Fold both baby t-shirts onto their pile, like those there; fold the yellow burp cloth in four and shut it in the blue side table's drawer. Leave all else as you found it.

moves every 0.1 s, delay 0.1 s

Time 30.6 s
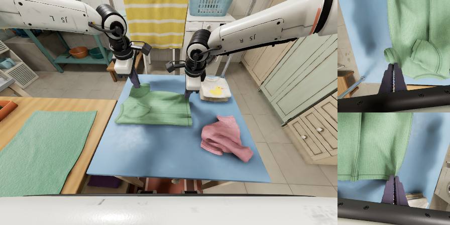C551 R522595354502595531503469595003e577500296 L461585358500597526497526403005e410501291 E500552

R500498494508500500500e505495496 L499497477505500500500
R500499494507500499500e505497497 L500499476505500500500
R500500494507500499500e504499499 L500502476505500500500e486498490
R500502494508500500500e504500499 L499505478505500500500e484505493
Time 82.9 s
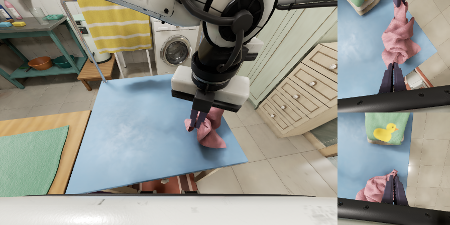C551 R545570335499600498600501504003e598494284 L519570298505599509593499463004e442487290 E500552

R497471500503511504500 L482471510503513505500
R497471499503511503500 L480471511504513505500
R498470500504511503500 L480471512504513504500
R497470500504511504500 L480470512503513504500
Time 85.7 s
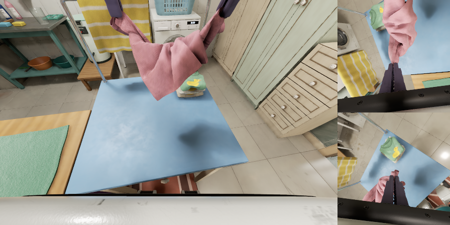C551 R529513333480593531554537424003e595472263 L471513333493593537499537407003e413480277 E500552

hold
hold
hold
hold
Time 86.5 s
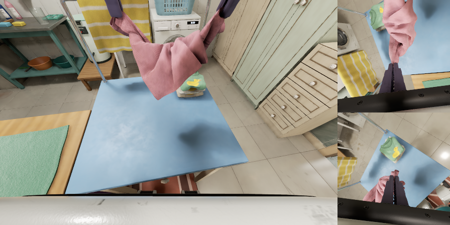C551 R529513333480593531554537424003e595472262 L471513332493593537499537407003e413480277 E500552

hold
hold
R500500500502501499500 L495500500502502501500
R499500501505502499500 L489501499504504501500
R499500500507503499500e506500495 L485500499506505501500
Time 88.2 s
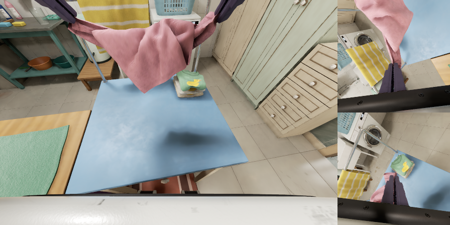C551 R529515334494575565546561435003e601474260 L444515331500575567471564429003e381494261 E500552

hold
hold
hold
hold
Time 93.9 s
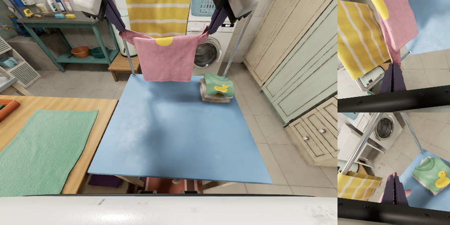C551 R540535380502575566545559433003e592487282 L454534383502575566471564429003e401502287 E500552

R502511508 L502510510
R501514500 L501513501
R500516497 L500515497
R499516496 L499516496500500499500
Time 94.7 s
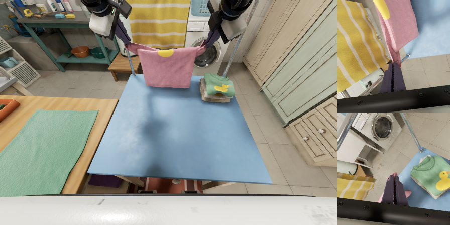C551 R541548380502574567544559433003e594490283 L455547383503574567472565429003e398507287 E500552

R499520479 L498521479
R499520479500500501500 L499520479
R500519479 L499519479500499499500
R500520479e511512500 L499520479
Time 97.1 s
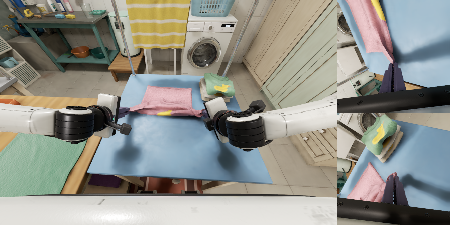C551 R540597327503571570540564434003e612535286 L452597331503571571480570431003e378529274 E500552

hold
hold
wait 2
R500502504 L500502505
R501505508 L499505510
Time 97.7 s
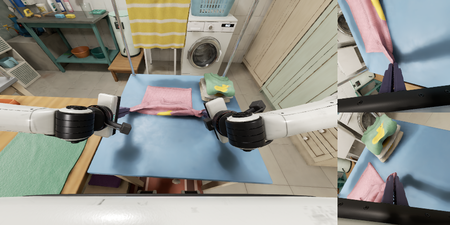C551 R540597327503571570540564434003e612535286 L452597331503571570480570431003e378529275 E500552

R502506509 L499506511
R502505508500500500510 L499505510500500500510
R501503505 L500503506
hold
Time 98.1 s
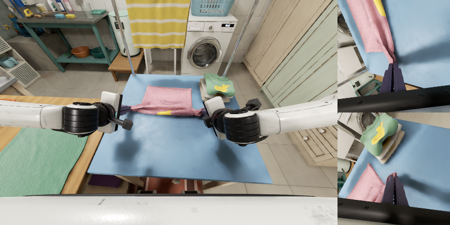C551 R540599331503571570540564434003e612536286 L452599336503571570480569431003e379530275 E500552

hold
hold
hold
R500500500500500500513 L500500500500500500513
hold
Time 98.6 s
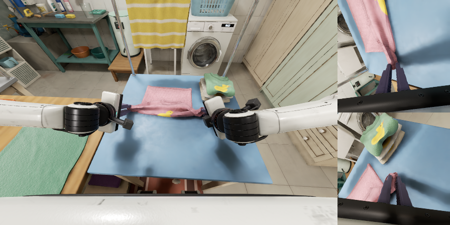C551 R540599331503571570540564434013e612536286 L452599336503571570480569431013e379530276 E500552

R500499500 L499499500
R502494499495498499500 L497494500495499500500
R505487498491496497504 L496487499490498499504
R505484498489495496500 L496484499489498498500
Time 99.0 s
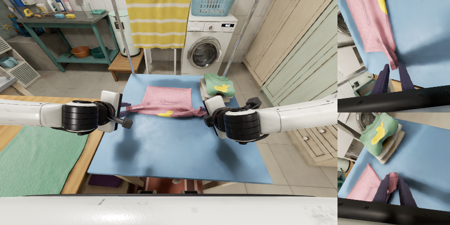C551 R541598331502573568542561433026e613534285 L451598336502573568481567429026e379528275 E500552

R504485498488494496500 L495485499489497499500
R503487499488494497500e503480495 L496487499489497499500
R502488499490494497500e499484498 L499488500489498498500
R500490500494490496500e501492497 L501491500492498498500
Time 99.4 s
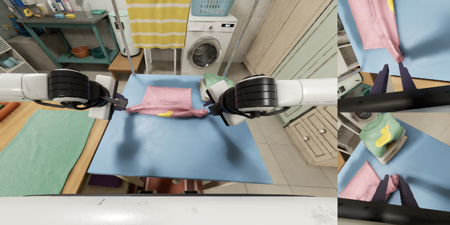C551 R543591330502584554551546427030e615526282 L450591335502584555485555418030e378522274 E500552

R498494501498485495503e506495494 L502494500494498498503
R497496501500483496500 L504496501496498497500
R496497502501482496500 L506497502496497497500
R495498503501482496500 L507498502496498497500
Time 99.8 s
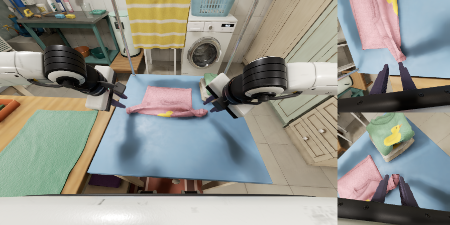C551 R542588330497587550567539437030e617523280 L450588335504589546490546412030e379520274 E500552

R495499503500483496500 L506498502496498497500
R494499502500483496500 L506499502496498497500
R494499502501482496500 L507499502496498498500
R495499503501482496500 L507498502496498498500
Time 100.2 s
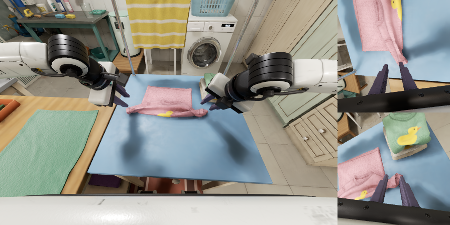C551 R540587331489587548584534458033e619524278 L453587336506591540495541409033e382519277 E500552

R495499503500483496500 L506498502496497497500
R494498502500483496500e499494499 L506499502496497497500
R494498502501482496500 L506499502496498497500
R495498503501482496500 L507499502496498497500
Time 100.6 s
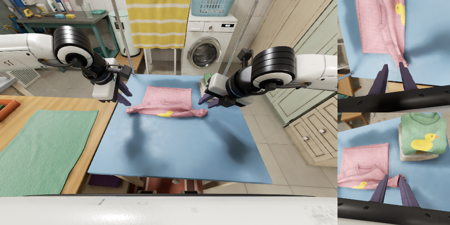C551 R537587333482588545594529483033e620523277 L456587337508593535500535406033e384518279 E500552

R495499503500482496500 L507498502496498497500
R495499503500483495500 L506498502496498497500
R494499502500483495500 L506499502496498497500e504496503
R494498502501482496500 L507499502496498497500
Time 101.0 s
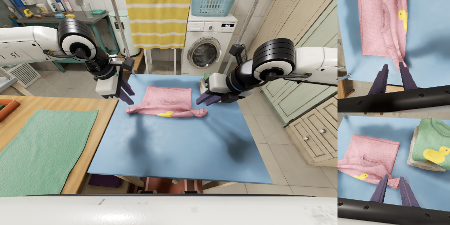C551 R535586334476589539597522509033e620522277 L459586338512595529505529404033e386518281 E500552

R495498503501482496497 L507498502496498498497
R495499502500483496500 L506499502496497498497
R494499502500483496500 L506499502497497497500
R494499502500482496500 L506499502496498497500
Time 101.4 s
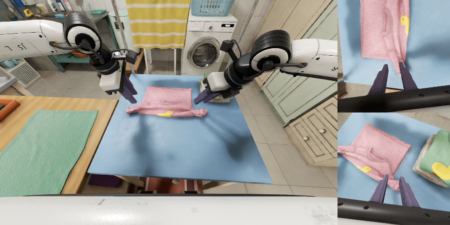C551 R532585335472590533592516536033e618522279 L462585339514596523509522403033e389517284 E500552

R495499502500482496500 L506498502496498497500
R495499503501483496500 L507499502496498497500
R494498503501483496500 L507499502496498497500
R495498503500482495500e490495509 L506499502496498497500
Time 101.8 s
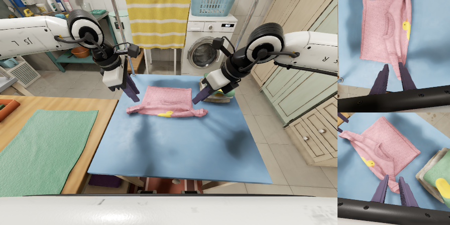C551 R530585336470592525580510559030e615522282 L465585340518597518513516402030e391518285 E500552

R495499503500482495500 L506499502496498497500
R494499502501483496500 L507498502496498497500
R495499502501483496500 L507498502496498498500
R495498503501482496500 L506498502496497498500
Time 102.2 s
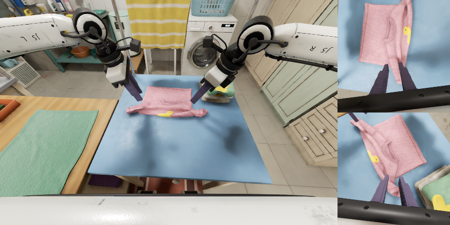C551 R527585337470594517561505579030e611521285 L468584341522597512517509402030e393519287 E500552

R494498503500482496500 L506499502496497497500
R494499503500483496500 L507499501496498497500
R495499502500484496500 L506499502497498497500
R498500501500490497500 L504499501498499498500
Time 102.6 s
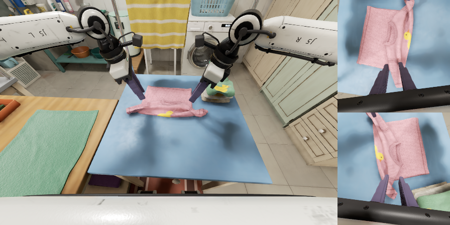C551 R525584338472596510538501593030e606521290 L471584342526596507521502402030e395519289 E500552

R499500500
hold
hold
R497508500500506500500 L502509501
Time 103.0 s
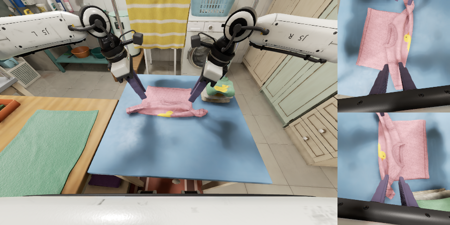C551 R524584338474596507529501596030e604521291 L472583342527596506522500402030e396520290 E500552

R495517500500511500500 L504517502500499501500
R495520501500513499500 L505520503
R495519501500513499500 L505519503500499501500
R494519500500513499500 L505520502
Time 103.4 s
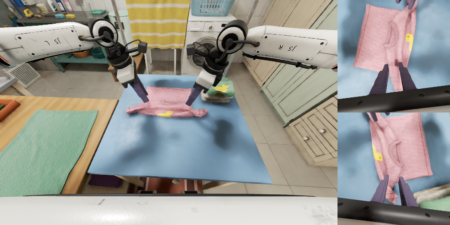C551 R522590339476597511544500590030e603522292 L474590343526596506523500403030e397522291 E500552

R495520500499513499497e492500505 L506520502500500501500
R495520500499513499500e492501505 L506519502500500502500
R496518500500512499497 L505518502500499502500
R497514499500507500500 L503513501
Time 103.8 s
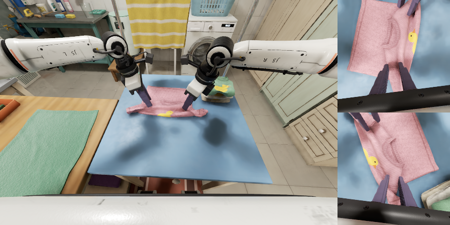C551 R520599339481597514561500579027e599523294 L476599344524597505523500403030e401525294 E500552

R499508500 L501508501
R500506500 L500506500500500500497
R500505500 L500505500
R501504500 L500504500
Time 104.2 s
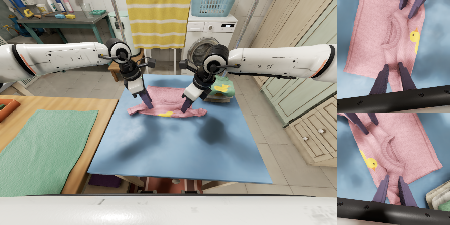C551 R519603339481597516564500577027e598525295 L477602344523597506524500403030e402527295 E500552

hold
hold
R501504501500500499496 L500503500500500500496
hold
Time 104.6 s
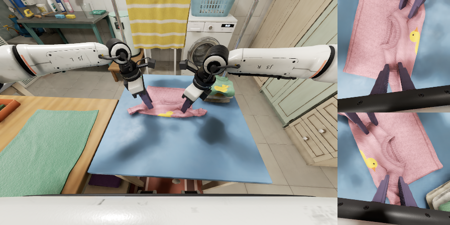C551 R519603339481597516564500577027e598525295 L477603344523597505524500403023e402527295 E500552

hold
hold
hold
hold
R501504500500500500494 L499503501500500500495
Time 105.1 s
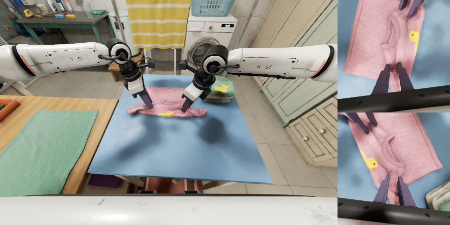C551 R519603339481597516564500577023e598525296 L477603344524597505524500403023e402527295 E500552

hold
hold
hold
hold
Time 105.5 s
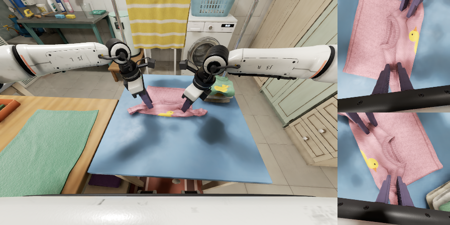C551 R519603339481597516564500577018e598525295 L477603344524597505524499403019e402528295 E500552

hold
R501504501499500499495 L499503501500500500495
hold
L499503501500500500497
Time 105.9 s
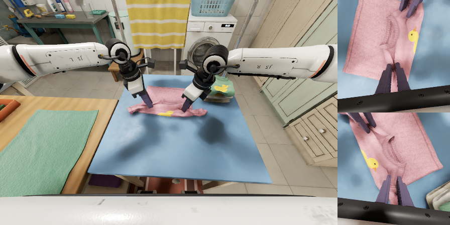C551 R519603339481597515564501576018e598525296 L477603344524597505524499403014e402528295 E500552

hold
R502504500
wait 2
R502503500500500499493 L499503501501500501494
R502503500500500499493 L499503501501500501494
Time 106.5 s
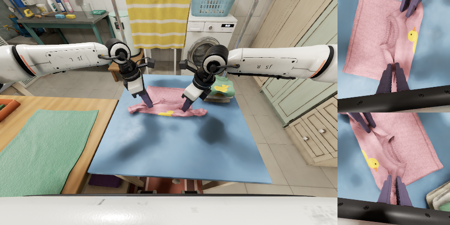C551 R519603339481597515564501576013e598525296 L477603344524597505524499403011e402528295 E500552

L500503501500500500500
hold
hold
R501504501500500499490
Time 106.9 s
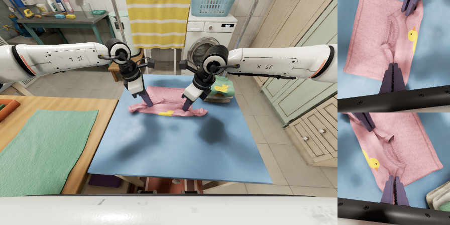C551 R519603339481597516564500576005e598525295 L477603344524597506524500403003e402528295 E500552

hold
R502503500
hold
hold
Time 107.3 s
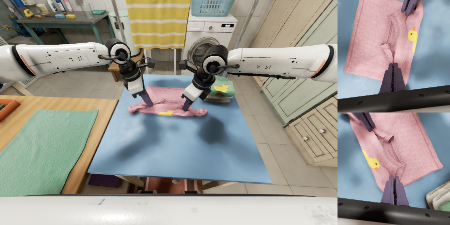C551 R519603339481597516564500576004e598525296 L477603344524597506524500403003e402528295 E500552

L499503500
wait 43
R502490498500496500500 L499489498500502501500
R502476496500492500500 L499475495500505501500
R500468494500491500500 L500468493500506500500e498483497
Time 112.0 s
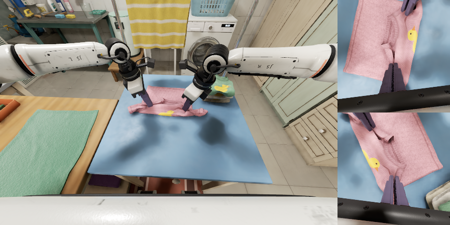C551 R519601338481597515563500578004e599524295 L477601343524597505522500403003e401527294 E500552

R499468492499491499500 L499469492500506500500
R500470492499491499500 L499470491500506500500
R500472491500491500500 L499471489499507500500
R500473489500491500500 L499473488499507500500
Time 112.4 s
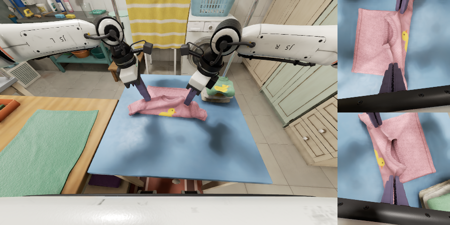C551 R519587335480597512551500586004e600519293 L476587340524597504513500401003e400520293 E500552

R500475487499491500500 L499475487500506500500
R499478487499491500500 L499478485500506500500
R500480486500491500500 L499481484500506500500
R500483485500491500500 L498484484500506500500
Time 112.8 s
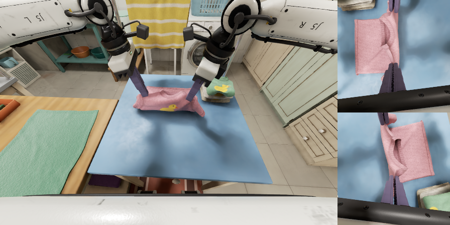C551 R519576330478597509539500592004e602515291 L476576334524597501503500400003e398516290 E500552

R500486484500491500500e503491495 L499486484499506500500
R500490485500491500500 L499489483499506500500
R500493486499491500500 L499493484500506500500
R500497491499494500500 L498497490
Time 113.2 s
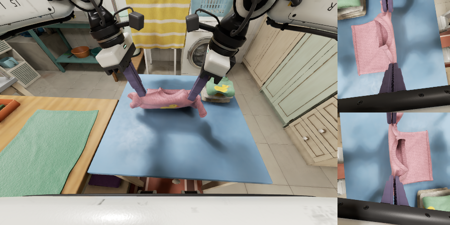C551 R519569323477597507526499597004e604512289 L475569327524597498494500400003e396514288 E500552

R500499497 L499499497
hold
hold
hold
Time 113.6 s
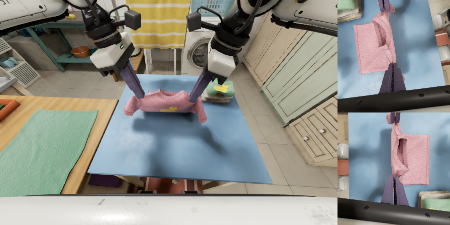C551 R519568321476597505521500598004e604512288 L475568324524597498491500400003e395513287 E500552

hold
hold
hold
hold
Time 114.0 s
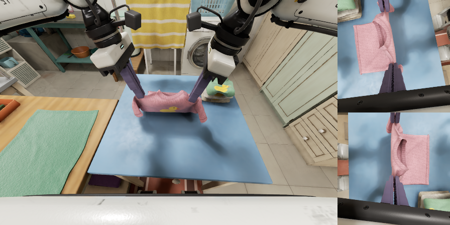C551 R519568321476597505521500598004e604512289 L475568324524597498491500400003e395513287 E500552

hold
hold
hold
hold
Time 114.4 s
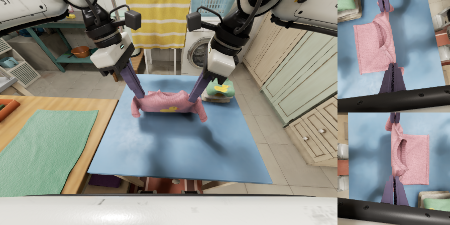C551 R519568321476597505521500598004e604512289 L475568324524597498491500400003e395513287 E500552

hold
hold
hold
hold
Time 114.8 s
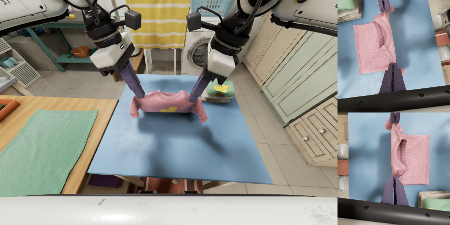C551 R519568321476597505521500598004e604512289 L475568324524597498491500400003e395513287 E500552

hold
hold
hold
hold
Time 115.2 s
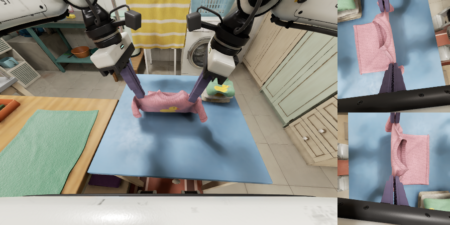C551 R519568321476597505521500598004e604512289 L475568324524597498491500400003e395513287 E500552

hold
hold
hold
hold
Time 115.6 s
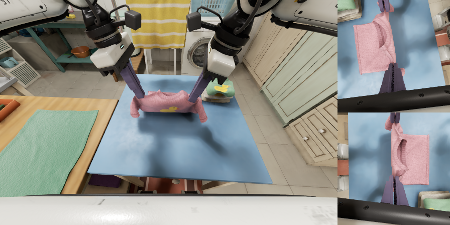C551 R519568321476597505521500598004e604512289 L475568324524597498491500400003e395513287 E500552

hold
hold
hold
hold
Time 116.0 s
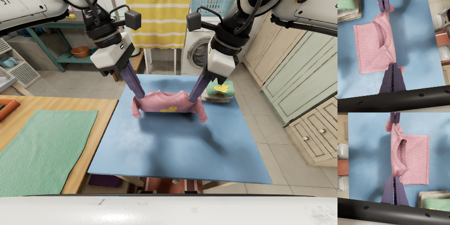C551 R519568321476597505521500598004e604512289 L475568324524597498491500400003e395513287 E500552

hold
hold
hold
R498507497500495499500 L497507496500502501500
R495514494500491499500 L494513492500504503500
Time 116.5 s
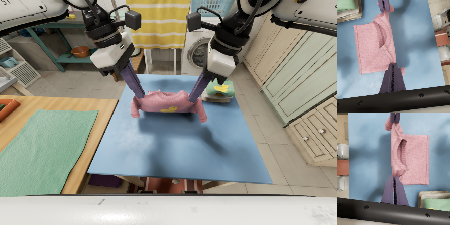C551 R519568321476597505521500598004e604512289 L475568324524597498491500400003e395513287 E500552

R494516494500489499500 L493516491500504503500
R496515494500489498500 L494516491500503503500e496500497
R496515493500490498500 L494516491500504503500e497501498
R497515492500490499500 L496514490501504503500
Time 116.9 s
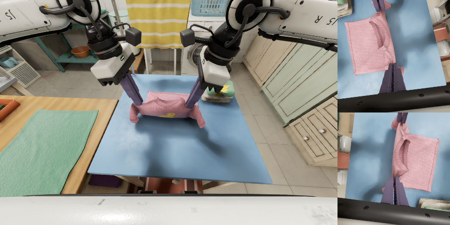C551 R517575318478598501506500600004e602514291 L472575320520598497486500401003e393515286 E500552

R500514491500492499500 L498514489500504502500
R502513489500494500500 L500513489500504501500
R503512488500495500500 L502512488500505500500
R504512487499496500500 L503511487500505500500
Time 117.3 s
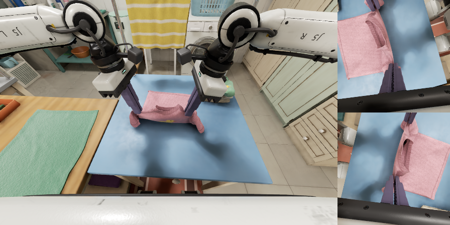C551 R517581314479598499493500600004e602517291 L471581316517598496480500402003e392517286 E500552

R504512487499496500500 L504512488500504500500
R504512488500495500500 L504512488500504500500
R505511488500495500500 L504511487499505500500
R505511487500495500500 L503511487499505500500
